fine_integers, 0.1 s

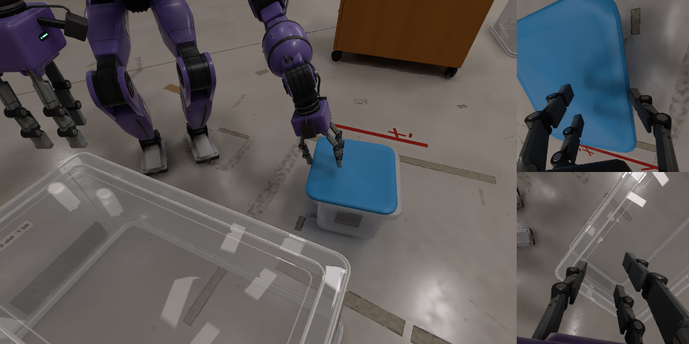R 506 -140 516, 0 0 -100, 95 -32 0, 49. L 431 410 207, 22 30 -93, -54 -75 -37, 80. Camera 965 32 782, -67 22 -71, 33 94 -2
50573,-14001,51551,25558,18249,56,4935,43114,40977,20715,-26414,8522,-1679,7975

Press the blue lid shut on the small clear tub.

50586,-14005,51534,25558,18247,54,4936,43784,42037,20715,-26407,8519,-1692,7970
